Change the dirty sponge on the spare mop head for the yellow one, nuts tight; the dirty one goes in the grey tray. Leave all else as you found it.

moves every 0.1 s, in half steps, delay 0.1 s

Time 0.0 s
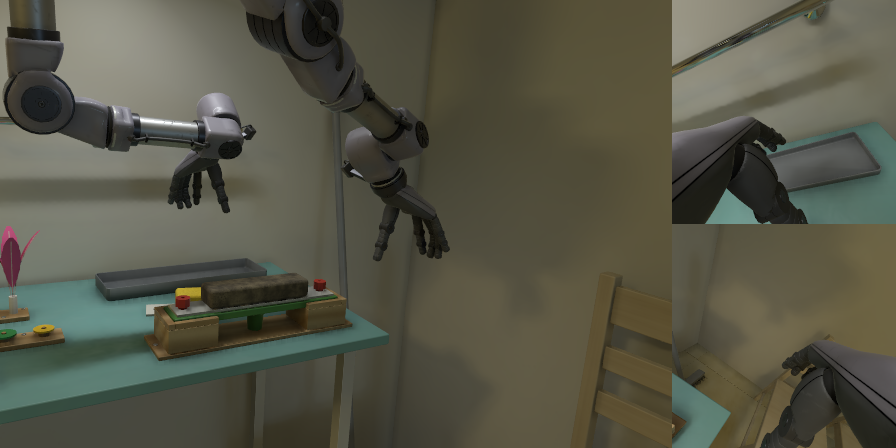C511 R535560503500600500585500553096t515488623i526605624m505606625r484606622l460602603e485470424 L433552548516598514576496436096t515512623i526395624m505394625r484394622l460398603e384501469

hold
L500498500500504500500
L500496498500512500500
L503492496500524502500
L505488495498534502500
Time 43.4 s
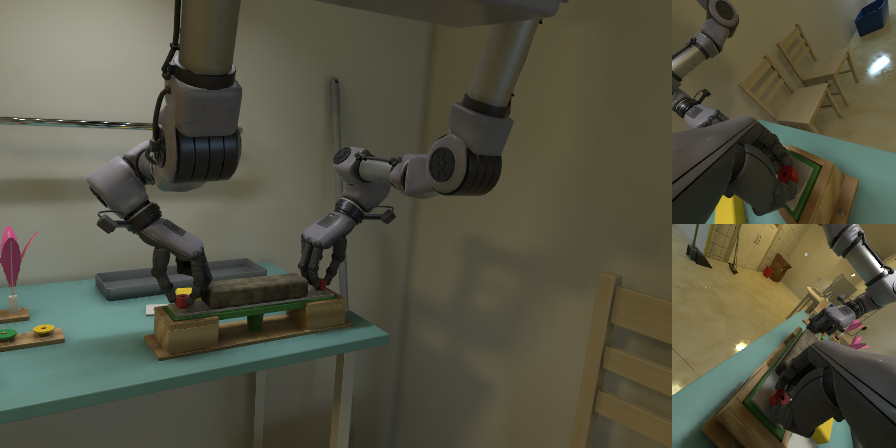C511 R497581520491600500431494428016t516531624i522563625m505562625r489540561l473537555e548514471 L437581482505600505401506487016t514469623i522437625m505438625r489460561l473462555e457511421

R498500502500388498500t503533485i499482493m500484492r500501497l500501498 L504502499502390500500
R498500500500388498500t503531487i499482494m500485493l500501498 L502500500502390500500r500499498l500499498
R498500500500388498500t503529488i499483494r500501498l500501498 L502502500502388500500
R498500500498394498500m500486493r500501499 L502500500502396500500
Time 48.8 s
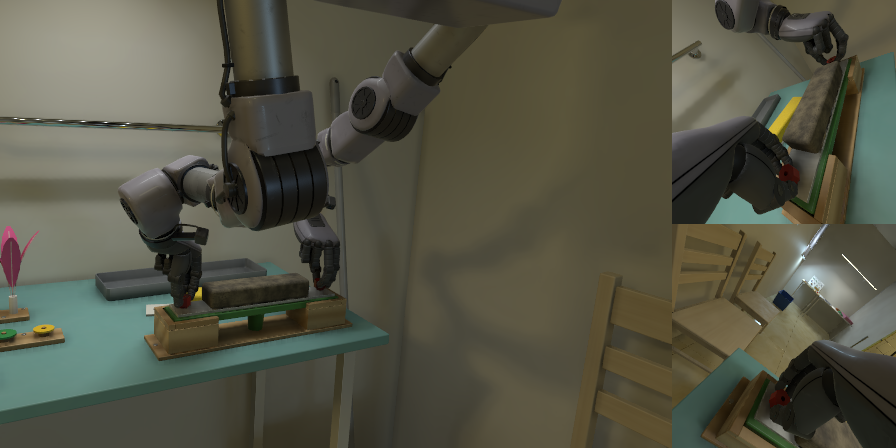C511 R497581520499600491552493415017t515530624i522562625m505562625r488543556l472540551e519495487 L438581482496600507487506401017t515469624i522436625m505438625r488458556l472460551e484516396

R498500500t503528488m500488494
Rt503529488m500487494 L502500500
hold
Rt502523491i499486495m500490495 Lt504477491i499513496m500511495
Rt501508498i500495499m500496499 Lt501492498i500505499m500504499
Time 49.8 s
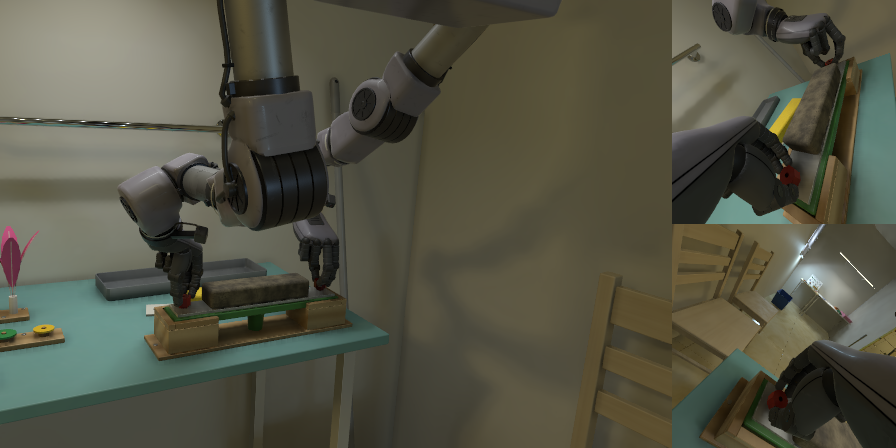C511 R497580520499600492547493412022t515528624i522565626m505564625r488543556l472540551e519496486 L438580482496600507481506402022t514472624i522434625m505436625r488457556l472460551e484516396

R502488500500592502500t500494500i501507499m500506500r500499503l500499502 L496488501500592500500t501506500i501494500m500493500r500501503l500501502
R502494498500608502500t500495500i501506499r500497506l501498505 L496492501500608500500m500494500r500503506l501502505
R504498499500616502500t500497500i500503499r500497507l501498506 L498496500498614498500t501503500i500498500m500497500r500503507l501502506
R504498499500616502500r500499506l500499505 L498498500498614498500r500502506l500501505
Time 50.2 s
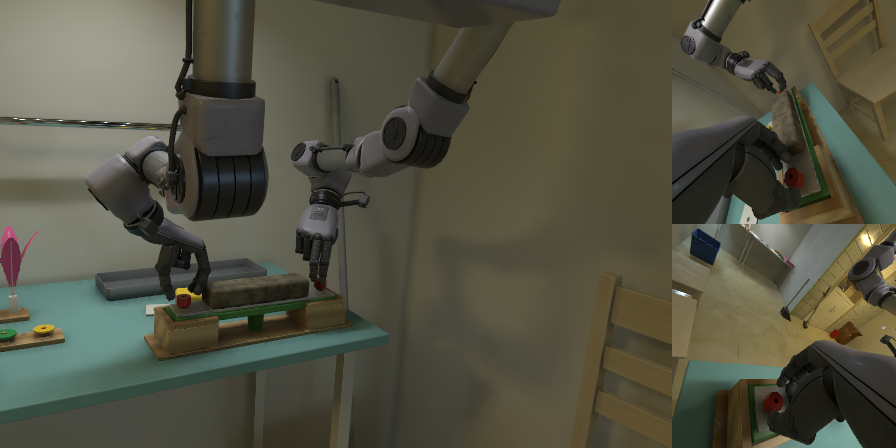C511 R497578520494600496479494402032t515523624i523571625m505569625r488541560l473538554e532506481 L438578482501600508422506437033t515477624i523429625m505430625r488459560l473462554e468517403

R503500496500614502500i500499500r500500504l500500503 L496498501498612498500t500499500i500501500r500500504l500500503
R501502496498616502500r500500503l500500502 L498498502498616498500r500500503l500500502
R500502498500614502500 L500500502498614500500
R498504498502614502500 L500502502498614500500
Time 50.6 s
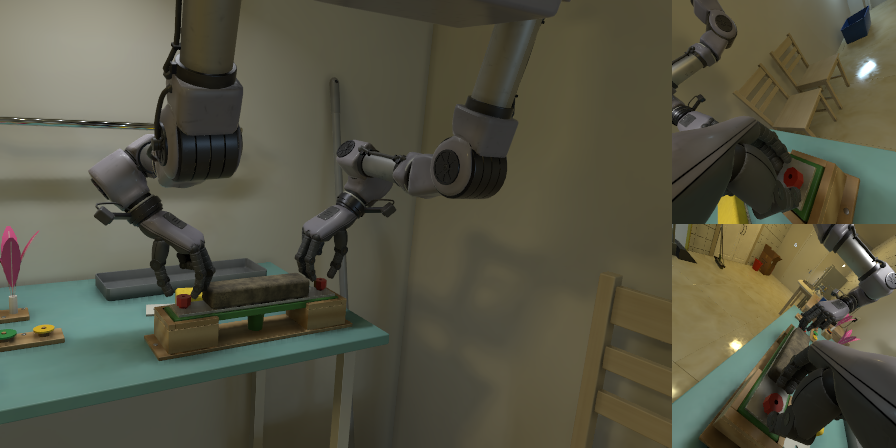C511 R497578520493600501412494452032t515523624i523570625m505570625r489540565l473538559e552515465 L437578482508600505402507517032t515477624i523430625m505430625r489460565l473462559e457510426

R499508496502606502500 L500506500498606502500
R498512498502598502500 L500508502498598502500
R500514500502568500500 L500510502498568502500
R500514500502534500500 L500510502500536502500
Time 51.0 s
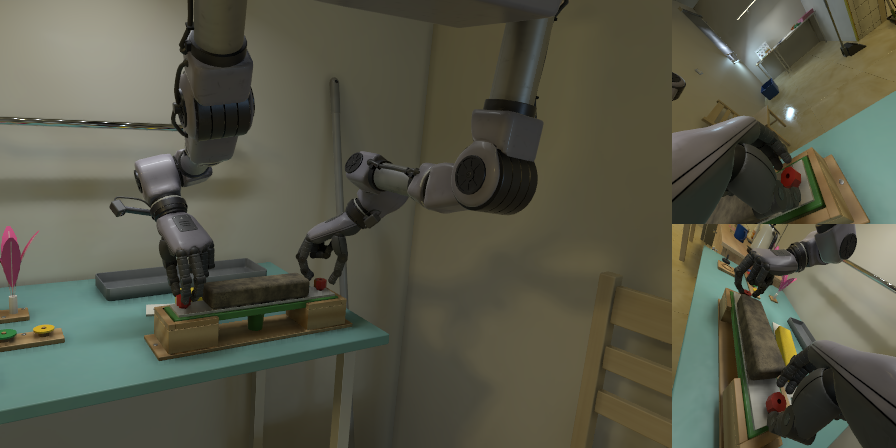C511 R497579519494600506403493525032t515523624i523570625m505570625r489540566l473538559e555517443 L437580482509600498439507579032t515476624i523430625m505430625r489460566l473462559e457497446

R498510500502514500500 L500508500
L502504500500504500500
hold
R500500500
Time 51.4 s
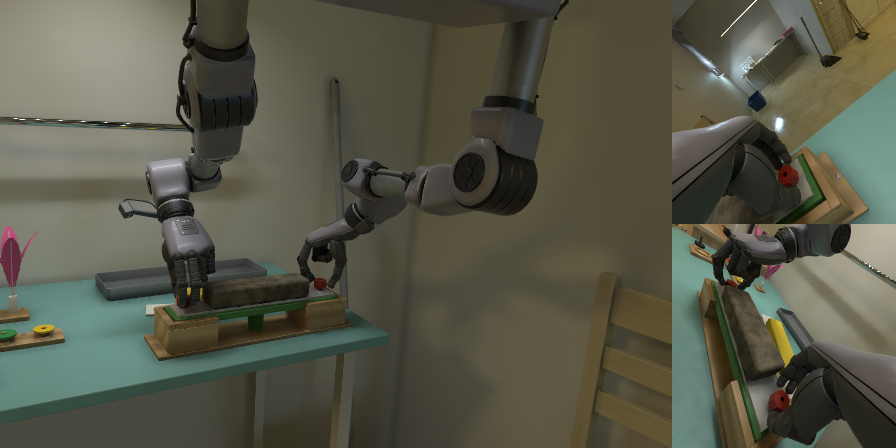C511 R497581519495600507406493534032t515523624i523570625m505570625r489540566l473538559e554516439 L437581482508600497447507585032t515476624i523430625m505430625r489460566l473462559e458494449

Rm500499500 Lt500498500i500502500m500502500
Rt500504500i500496500m500495500 Lt500495500i499506500m500505500
Rt500507500i499493500m500492500 L498500500498498502500t500492500m500505500
Rt500510500i499490500m500496500 Lt500495500i499506500m500505500
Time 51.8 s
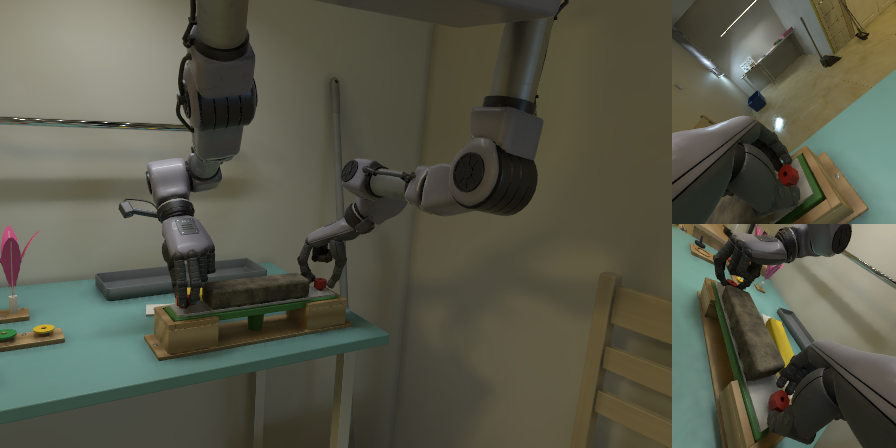C511 R497581519495600507406493534028t515525624i522568625m505567625r489540566l473538559e554516439 L437581482508600497447507585025t515473624i522433626m505433625r489460566l473462559e458494450

R500500500500498500500t500505500i500496500m500495500 L500500500500498500500t500496500i499506500m500505500
Rt500499500i500501500m500499500 Lt500493498i500505499m500505498
R500500500500492500500t501514496i500494498m500492497r500500499l500500499 L500500500500492500500t502477492i499511496m500511495r500500498l500500498
R502502500500454498500t503530488i499485495m500486493r500500497l500500497 L500500500500456500500t504463482i499517492m500516491r500500497
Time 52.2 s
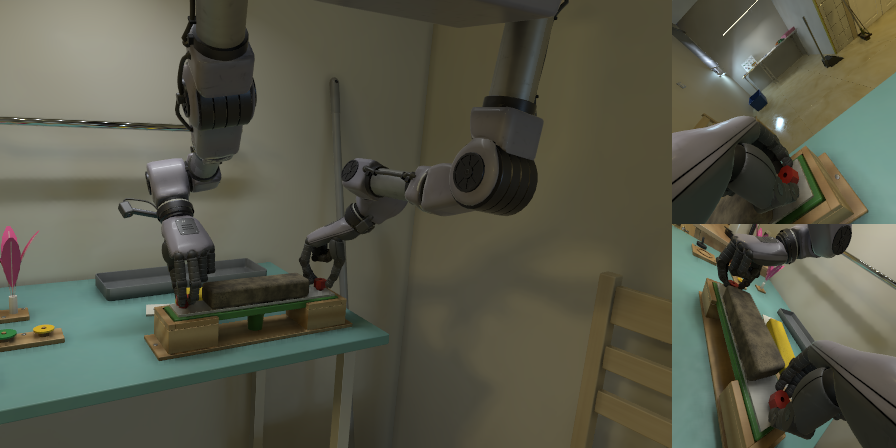C511 R497581519495600507406493533022t515527624i522564625m505564626r489540566l473538559e554516439 L437581482508600496446507584019t515471625i522437626m505437626r489460566l473462559e457494450

R502502502500414498500t503531488i499485495m500485493 L500500498502416500500t505461481i498519492m500518491l500500497
R501500504500396500500t503528488r500500497 L500500498502396500500t506461481i498521492m500520491r500500497
R501500504498390502500t503531486i499485494m500484492r500500497l500500498 L500500498500390500500r500500497l500500498
R499500504498388500500t504535483i499483493m500482491l500500498 L500500498500390498500l500500498
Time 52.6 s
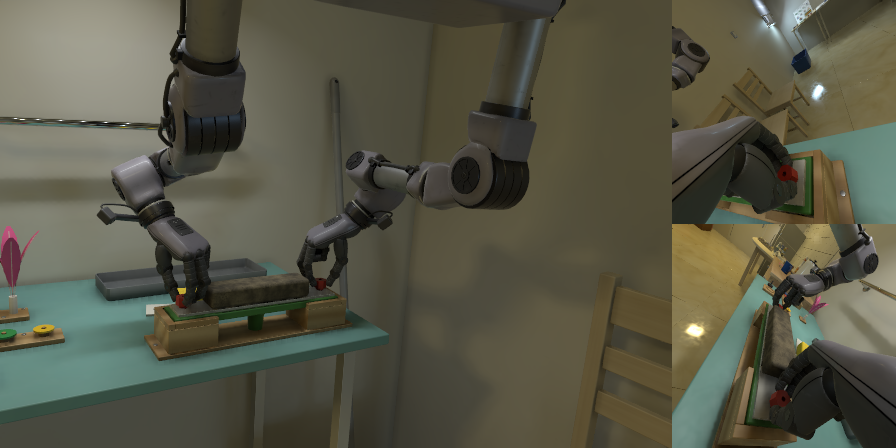C511 R497581519493600504404494472017t516530624i522562625m505563625r489540562l473538556e556517454 L437581482507600502407506537017t514468624i522437625m505437625r489460562l473462556e456503438

R499500504498388500500t504536483i499482493m500481491r500500497l500500498 L502500498502390498500t506463482i498520492m500519491r500500497l500500498
R498500502498388500500l500501498 L502500498502390500500t506466484i499518493m500517492l500499498
R498500502498390498500r500501497l500501498 L504502501502390500500t506469486i499517494m500516492r500499497l500499498
R496500501500386498500 L502502500502388500500t506471488i499515495m500515493l500499498
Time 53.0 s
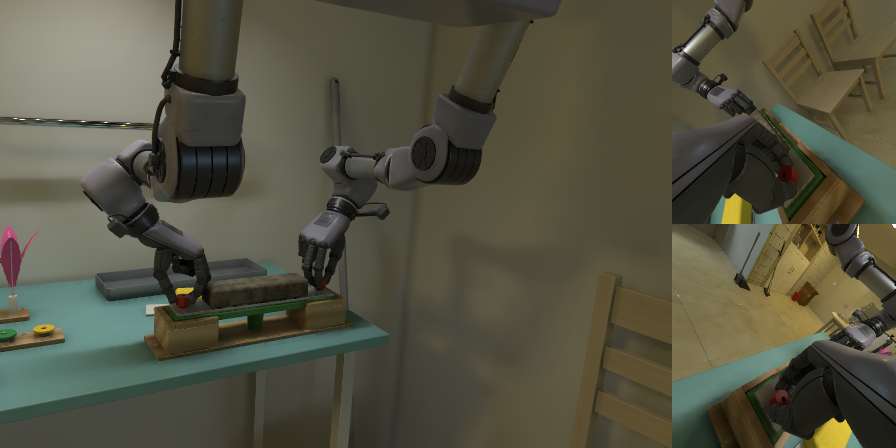C511 R497581520492600497455493411016t517531623i522562625m505563625r489540559l473538553e544512475 L437581482504600507409506458017t514469624i522437625m505437625r489460559l473462553e459514415

R496500499500386498500t502535483r500501498l500501498 L502500500502388500500t505472489m500514494l500499498
R496500499498388498500 L502500500500390502500i499515495r500499499
R496498497498394498500 L502500500502396502500t504473489m500513494l500499499
R496498497500434498500r500501499l500501499 L500500500502436502500i499514495r500499499
